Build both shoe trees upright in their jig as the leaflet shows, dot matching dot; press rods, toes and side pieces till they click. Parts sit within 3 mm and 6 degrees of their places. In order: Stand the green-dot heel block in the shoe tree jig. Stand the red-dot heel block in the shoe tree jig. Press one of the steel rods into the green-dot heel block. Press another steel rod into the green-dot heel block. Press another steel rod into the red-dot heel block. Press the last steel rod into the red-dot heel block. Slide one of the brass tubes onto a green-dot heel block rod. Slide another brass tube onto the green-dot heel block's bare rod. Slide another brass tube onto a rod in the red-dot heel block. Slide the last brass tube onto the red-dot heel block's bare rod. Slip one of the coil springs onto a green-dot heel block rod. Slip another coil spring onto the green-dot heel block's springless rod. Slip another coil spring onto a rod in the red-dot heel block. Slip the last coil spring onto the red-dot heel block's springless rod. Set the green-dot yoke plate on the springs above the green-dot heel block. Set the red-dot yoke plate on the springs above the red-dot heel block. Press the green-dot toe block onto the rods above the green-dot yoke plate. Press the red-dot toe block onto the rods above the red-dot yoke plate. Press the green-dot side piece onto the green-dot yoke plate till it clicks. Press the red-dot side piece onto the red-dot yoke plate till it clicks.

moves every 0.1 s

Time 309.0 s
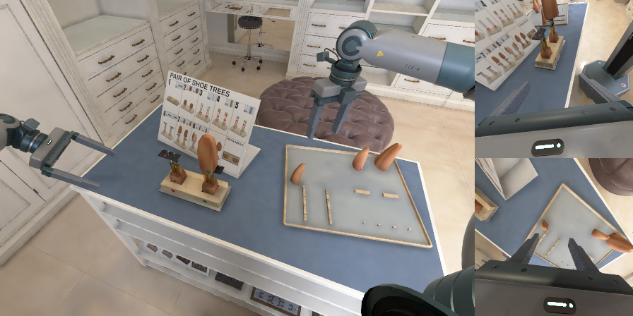C546 R569612386499600500595501531078e631549330 L396635372579562501502500400128e368574291 E481546

R562514510500487499500e522505476
R561514509501487500500
R561514509501487500500
R561514509501486499500
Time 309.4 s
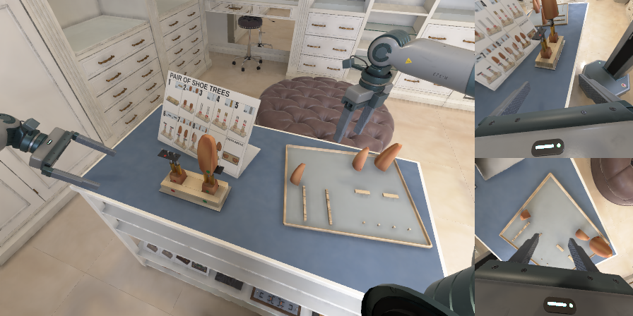C546 R591618390499600500588501547078e640550320 L396635372579562501502500400128e368574291 E481546

R561514510501486499500
R561513510500487499500
R561514510500487499500
R561513510501487500500
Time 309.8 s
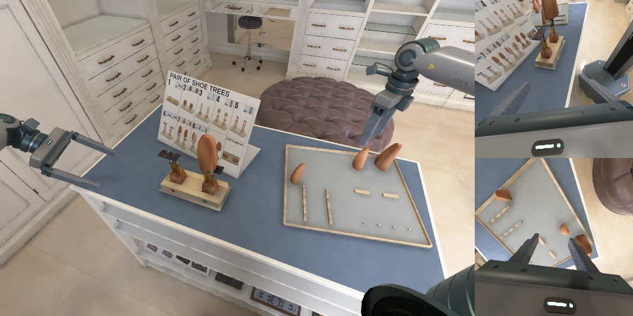C546 R611622394499600499581501559078e644552315 L396635372579562501502500400128e368574292 E481546

R561514509501487500500
R560513509501487499500
R558513509501487499500
R549511508501489499500
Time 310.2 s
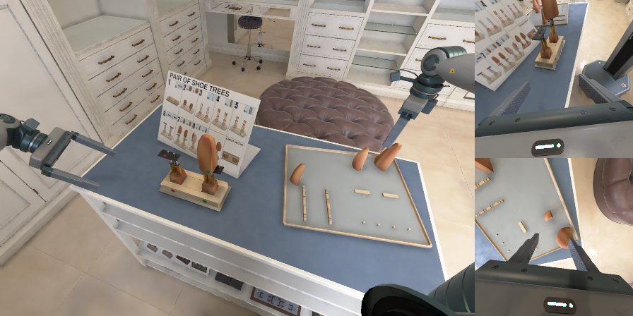C546 R635628398498600499568501573078e645553313 L396635372579562501502500400128e367574292 E481546

R539510506501492499500
R526508504501494499500
R517507502501496499500
R509505500
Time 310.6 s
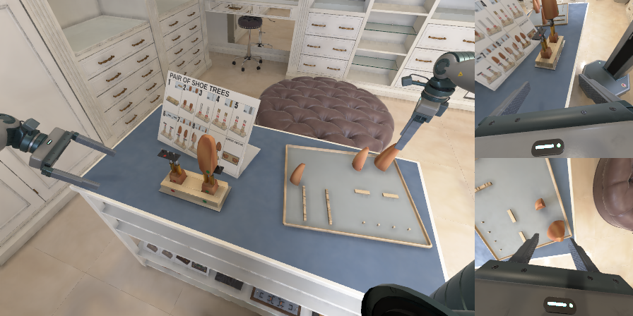C546 R645632399499600500563501578078e644555314 L396635372579562501502500400128e368574291 E481546

R504503500500499499500
hold
R499499499
hold
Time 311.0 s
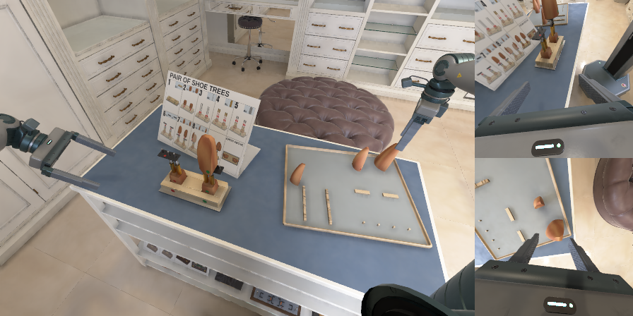C546 R646633399499600500562501578078e644555314 L396635372579562501502500400128e368574291 E481546

hold
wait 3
R497498498
hold
hold
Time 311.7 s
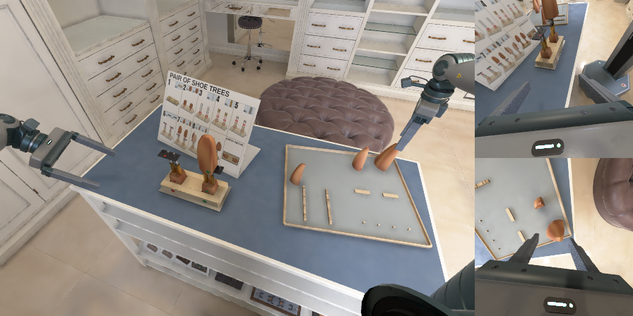C546 R645633399499600500562501578078e644555314 L396635372579562501502500400128e368574292 E481546

hold
R499506499e497498505
R498514500500501500500
R498523500
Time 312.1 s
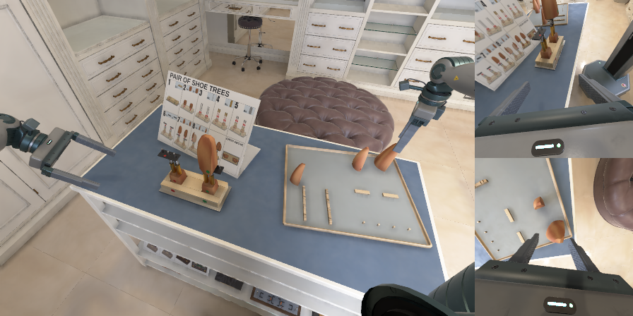C546 R645636400499600500563501578078e643555315 L396635372579562501502500400128e368574292 E481546

R499529500
R500533499
R500534498
R499533498501500500500
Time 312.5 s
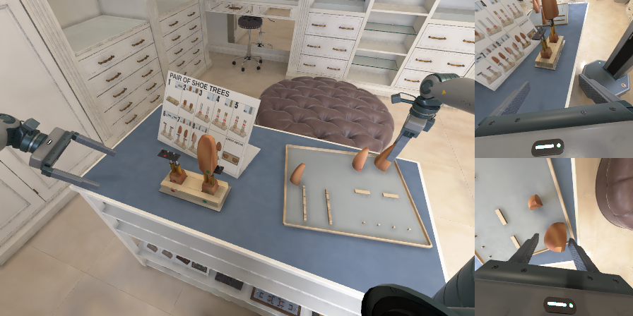C546 R645648400499600499563501578078e642558317 L396635372579562501502500400128e368574291 E481546

R499531498
R499526499
R499519499
R499511499
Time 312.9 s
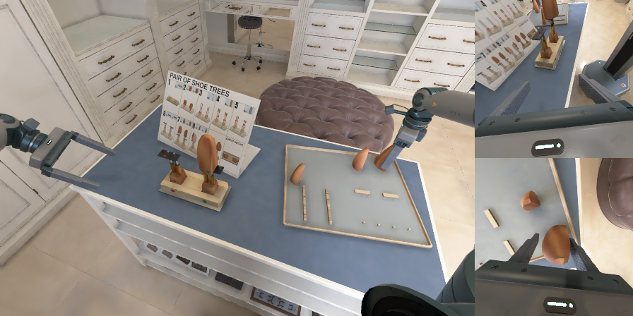C546 R645658400499600500563500578078e640561319 L396635372579562501502500400128e368574291 E481546

hold
hold
R500498498
R500498498500500500470
hold
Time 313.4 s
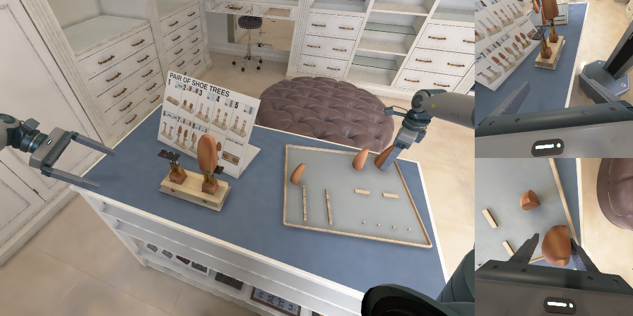C546 R645659400499600500563500578078e640562319 L396635372579562501502500400128e368574291 E481546

hold
hold
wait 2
R499488499
R499476499500499500500
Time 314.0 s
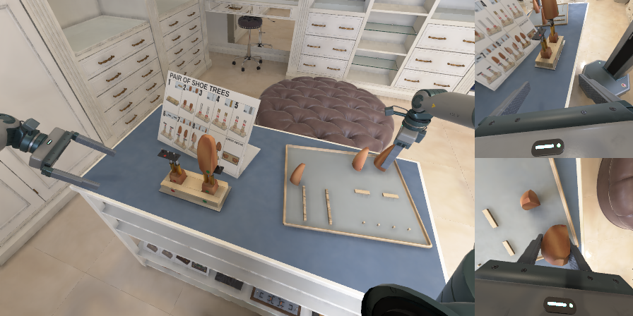C546 R645658400499600500563500578058e640562319 L396635372579562501502500400128e368574291 E481546

R499458499500496500500
R498446498500492500500
R492439498500489500500
R483441499500487500500
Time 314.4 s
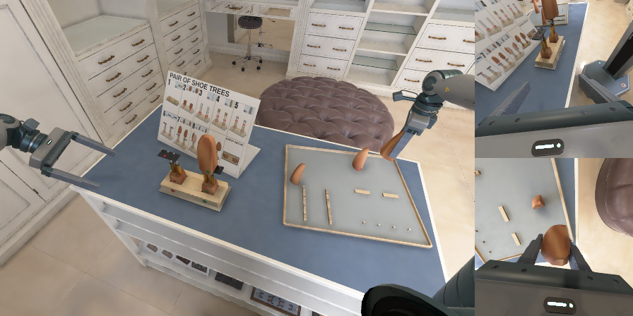C546 R644641400499600500556500583058e643556315 L396635372579562501502500400128e367574291 E481546

R467450500500486500500
R453461500500485500500
R442473500499484500500
R438481500499484500500e489495517
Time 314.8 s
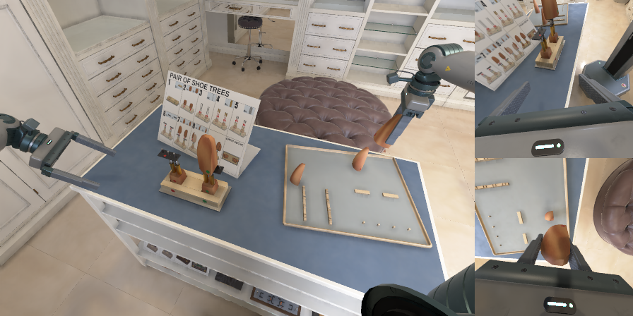C546 R629626400500600501540500592058e643553315 L396635372579562501502500400128e368574292 E481546

R436486500499485500500e486495519
R436488500500486500500e484496522
R435488500500485501500e483497522
R435488499500485501500
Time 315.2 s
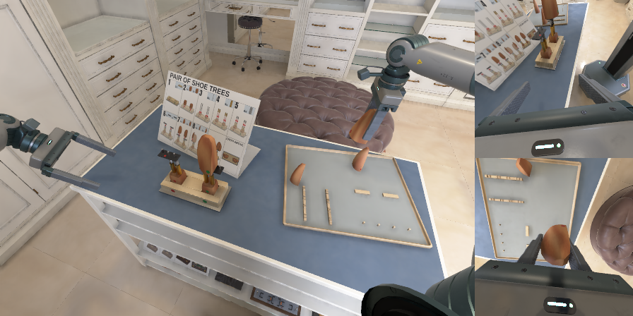C546 R606622401500600500522500597058e639552322 L396636372579562501502500400128e368574291 E481546

R435488499500485501500
R435488498500485500500
R435488497500485500500
R435488496500485500500
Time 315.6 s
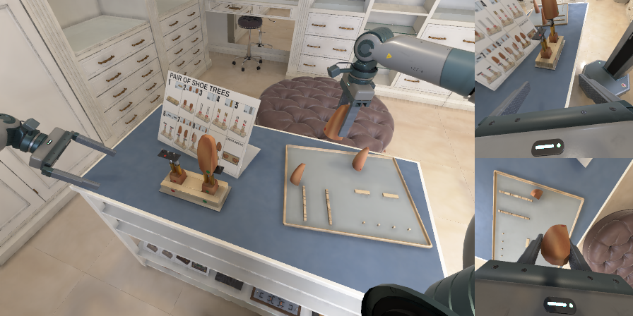C546 R583618401500600500503500600058e631551330 L396635372579562501502500400128e368574291 E481546

R435488495500485501500e469495528
R436488494500485501500e467495528
R436488494500485501500e466494527
R436488493500485500500e463495527
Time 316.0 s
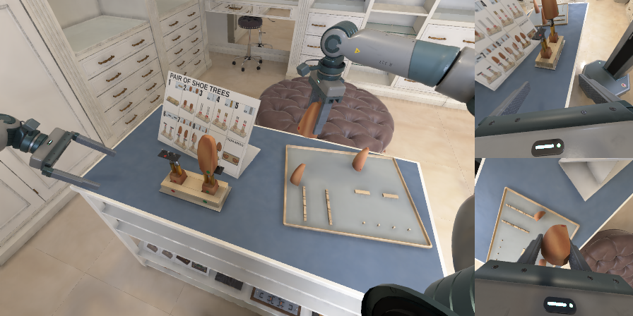C546 R560615400500600500484500599058e621549339 L396636372579562501502500400128e368574291 E481546

R436487493500485500500
R436488492500485500500
R436488491500485500500
R436488490500485501500
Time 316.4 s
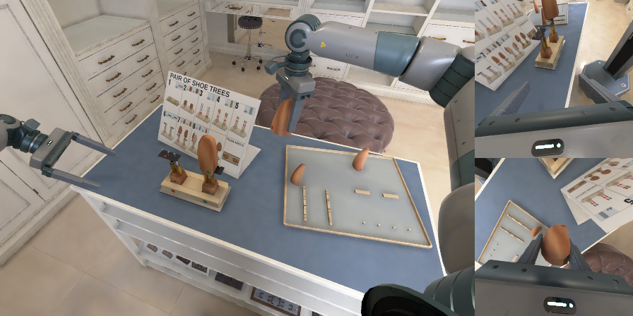C546 R540611398500600500468500595058e607548349 L396636372579562501502500400128e368574291 E481546

R437488489500486501500
R437488489500486501500e451492520
R437488489500485500500
R437488488501485500500
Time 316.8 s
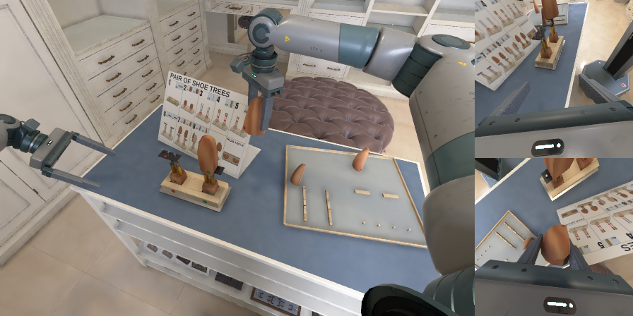C546 R514607395500600499449500586058e590545356 L396636372579562501502500400128e368574291 E481546

R437489486500485500500
R438488486500485501500
R438488485500485501500
R438488485501485501500
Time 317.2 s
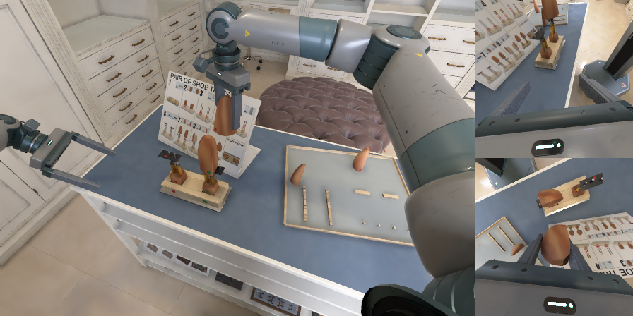C546 R491604390500600499434501575058e571543360 L397636372579562501502500400128e368574291 E481546

R438488484501485500500
R439488484501486500500
R439489484500485500500
R439493484500485501500
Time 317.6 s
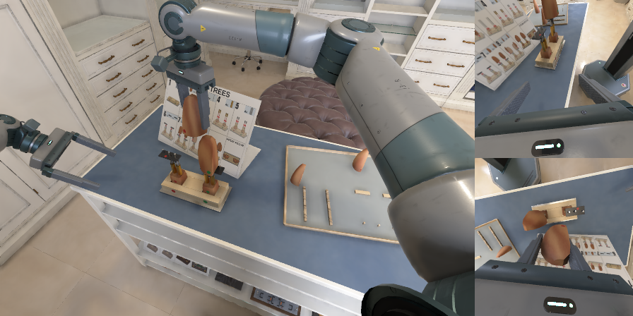C546 R469600385501600499421501562058e550541361 L397636372579562501502500400128e368574291 E481546

R444505485500483501500
R452518487501482501500
R470531491501485501500
R487535495501489501500
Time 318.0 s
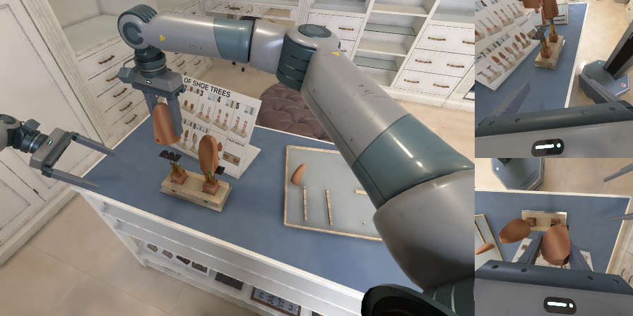C546 R452603381500600499411501545058e533543359 L397636372579562501502500400128e369574291 E481546

R499531499500494501500
R502522499
R502512499500499500500
hold
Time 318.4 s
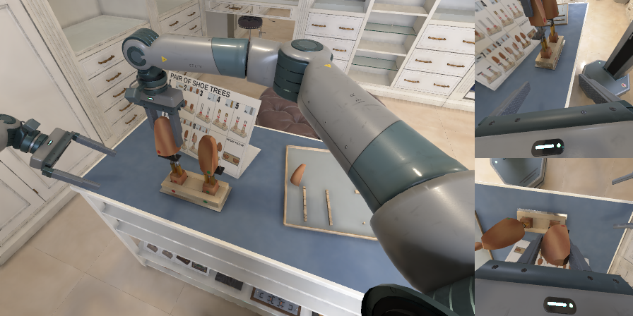C546 R450614380500600499408500539058e532549359 L397636372579562501502500400128e368574291 E481546

R501501499
hold
hold
hold
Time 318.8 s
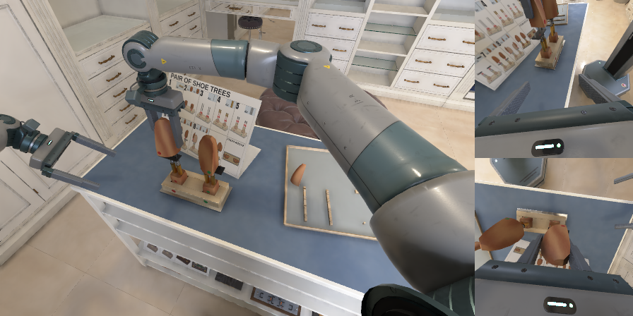C546 R450615381500600500408500538058e533549360 L397636372579562501502500400128e368574291 E481546

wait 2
R502498499
R504499499
hold
R503499499
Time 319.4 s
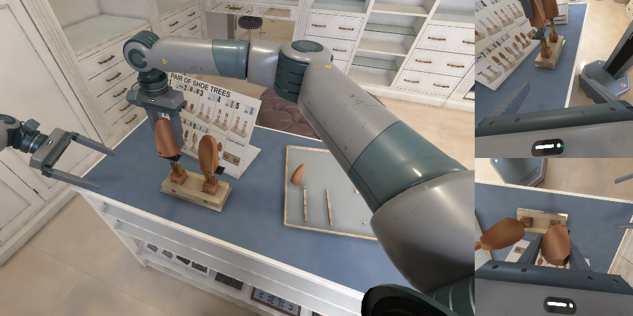C546 R450615381500600500408500538058e533549360 L397636372579562501502500400128e368574291 E481546

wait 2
R501499499
R502501500500500501500
R502503501
R503504501
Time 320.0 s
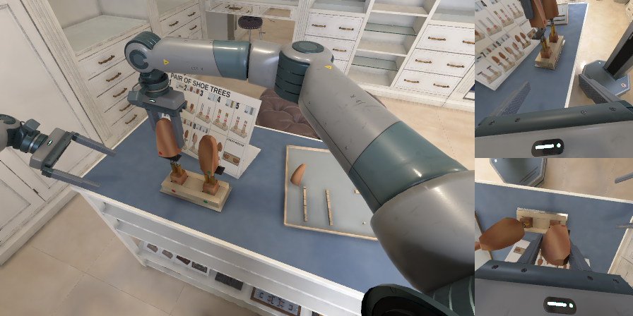C546 R450616381500600500408500538058e534550360 L397636372579562501502500400128e368574291 E481546

R502505500
R502505499
R501505499
R501505499
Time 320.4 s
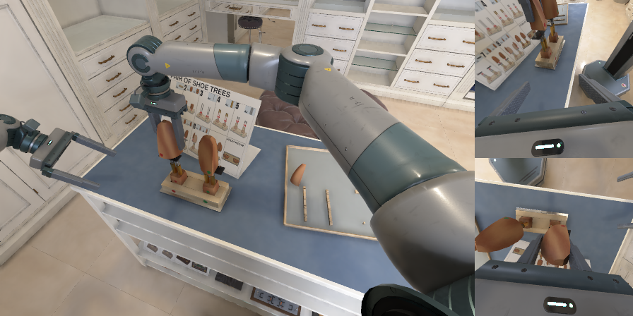C546 R450618381500600500408500538058e534551360 L397636372579562501502500400128e368574291 E481546

R501505499
R502505499
R502505499
R502505499
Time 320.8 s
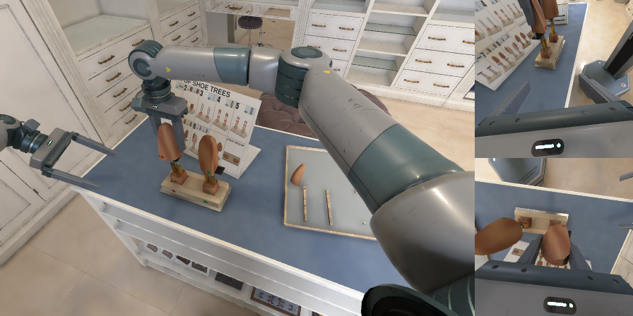C546 R450620381500600500408500538058e534552360 L397636372579562501502500400128e368574291 E481546

R501505499
R501505499
R502505499
R502507499
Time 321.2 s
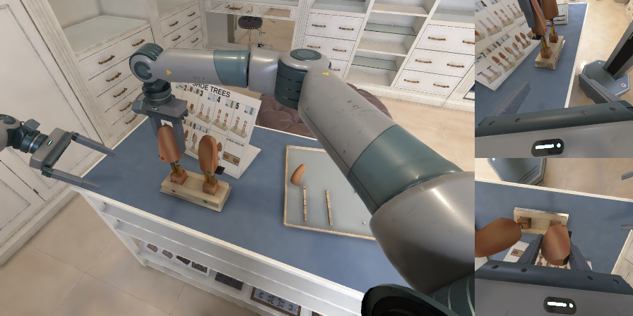C546 R450622381499600500408500538058e533553360 L397636372579562501502500400128e368574291 E481546

R502509499
R502511500
R502513500
R501500500500500500500
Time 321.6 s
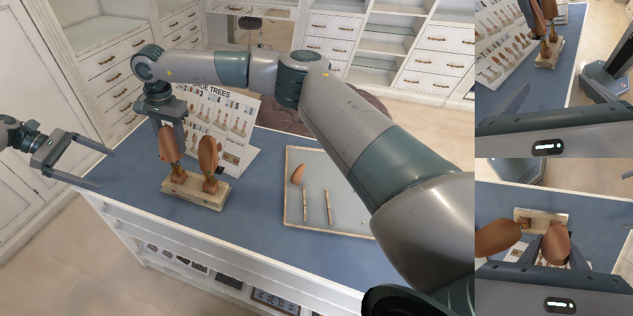C546 R450622382499600500408499538058e533554361 L397636372579562501502500400128e368574292 E481546

R501499499
hold
hold
hold
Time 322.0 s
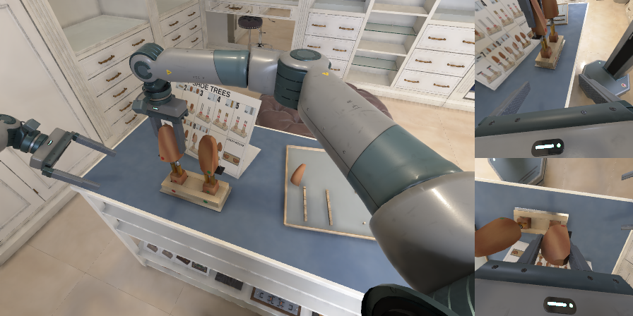C546 R450622381500600499408500538058e534553360 L397636372579562501502500400128e369574291 E481546

hold
hold
R501499499500500500512
hold
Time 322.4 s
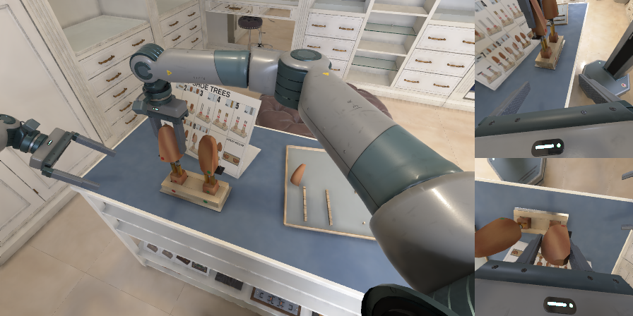C546 R450622381499600500408500538070e534553360 L397636372579562501502500400128e368574291 E481546

hold
R502492499
R502482499
R502466499
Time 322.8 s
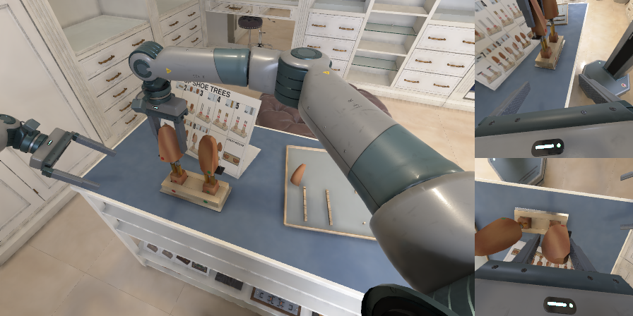C546 R450620381500600500408500538070e534552360 L397636372579562501502500400128e368574291 E481546

R502453499
R506444500
R512442502
R527455506500501500500
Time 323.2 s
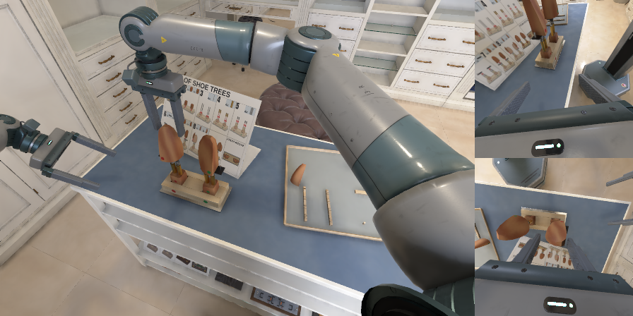C546 R451604381499600500408500538070e535542360 L397636372579562501502500400128e368574291 E481546

R543476510
R555497513499502500500
R559511514499502500500
R560519512
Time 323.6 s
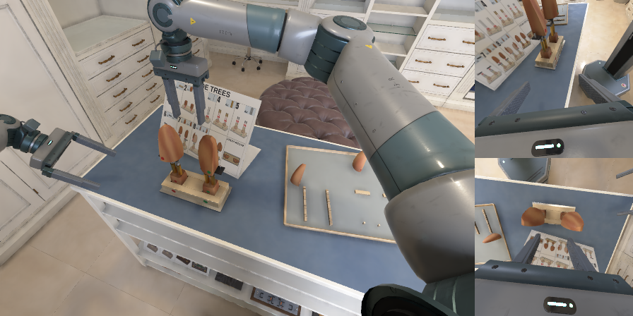C546 R469597386499600500408499540070e551540361 L397636372579562501502500400128e368574291 E481546

R559522510500502500484
R559522507
R559522505500502499500
R560522503
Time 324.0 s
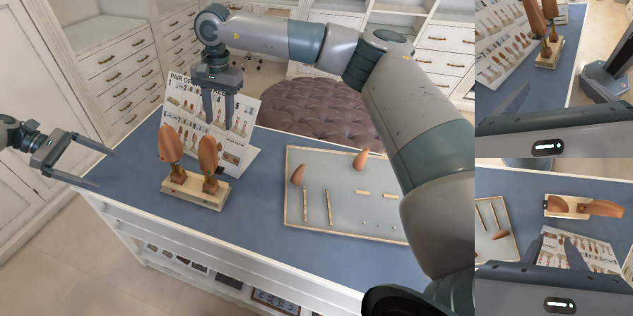C546 R490605389499600500409499542054e571546361 L397636372579562501502500400128e368574291 E481546

R560522502500502499500
R559522500
R559522497500502500500
R559522495e549510483
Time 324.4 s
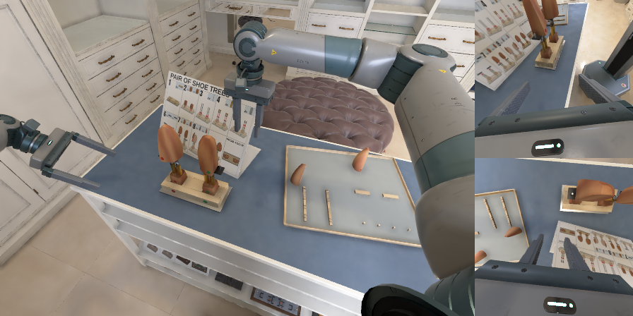C546 R511614390499600500410499544054e590551356 L397636372579562501502500400128e368574291 E481546

R559522492499502500500
R559521490
R558521488500502500500
R558522486
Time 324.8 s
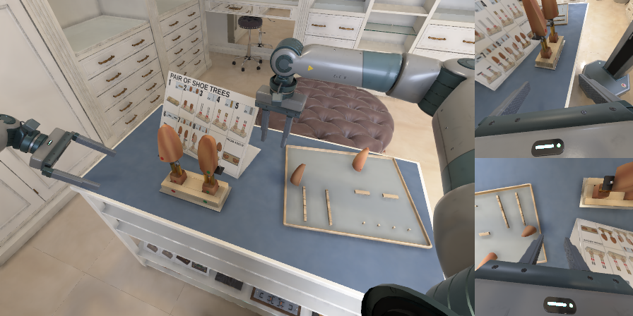C546 R532622387499600500411499546054e609554348 L396636372579562501502500400128e368574291 E481546

R557522485500502499500
R551524486
R543527488
R529526492500501500500
